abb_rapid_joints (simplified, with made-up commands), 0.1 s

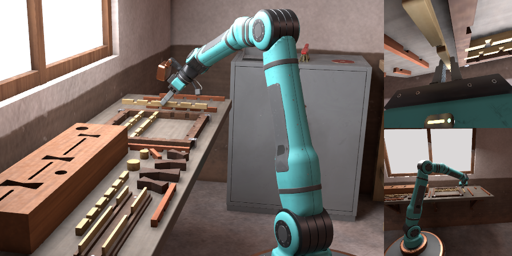R joints 64 15 97 42 50 -76, 517 -684 58, 63 -12 -77, 20 98 1, 13. Camera 369 1407 546, 2 -96 -28, -100 -2 1
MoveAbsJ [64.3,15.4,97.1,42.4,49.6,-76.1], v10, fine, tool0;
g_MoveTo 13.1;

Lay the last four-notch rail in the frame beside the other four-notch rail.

MoveAbsJ [61.9,10.8,101.5,38.6,41.4,-63.7], v200, fine, tool0;
g_MoveTo 0.0;
